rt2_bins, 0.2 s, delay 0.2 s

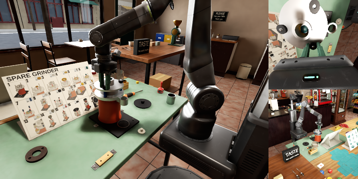R 442 206 228, 0 0 -100, -99 -12 0, 25. Base. Camera -53 606 515, 56 -71 -43, -77 -64 5

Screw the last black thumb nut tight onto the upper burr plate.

0 128 128 128 128 128 64 254 128 128 128
